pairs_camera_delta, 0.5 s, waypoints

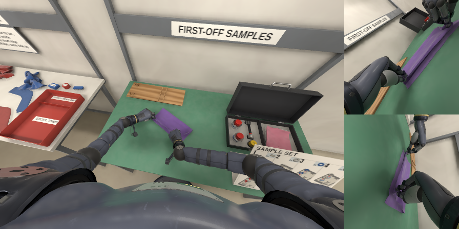R 40 150 802, 39 9 92, -65 -67 35, 0, tips 17 44 123, 26 52 126, 5 39 120, -10 43 56, -22 42 51. L -140 21 886, 39 9 91, -78 57 28, 0, tips 17 -44 125, 25 -52 126, 6 -46 125, -10 -43 56, -22 -41 51. Base. Head 6 57. Camera 1638, 0 -54 -84

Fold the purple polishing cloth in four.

R: position x=-7 y=+9 z=-4 rotation rx=+0.9 ry=-1.6 rz=-7.2 thumb thumb_x=+1 thumb_y=+25 thumb_z=-13 index index_x=-8 index_y=-18 index_z=-9 middle middle_x=-1 middle_y=-5 middle_z=-3 ring ring_x=-1 ring_y=-1 ring_z=+0 little little_x=+0 little_y=+0 little_z=+0 | L: position x=-5 y=+6 z=+0 rotation rx=+1.1 ry=+1.0 rz=-0.6 thumb thumb_x=+2 thumb_y=-32 thumb_z=-15 index index_x=-6 index_y=+18 index_z=-8 middle middle_x=-2 middle_y=+12 middle_z=-8 ring ring_x=+0 ring_y=+0 ring_z=+0 little little_x=+0 little_y=+0 little_z=+0 | base forward=+0 left=+0 turn_left=+0.0 | head pan=+0.2 tilt=-0.1
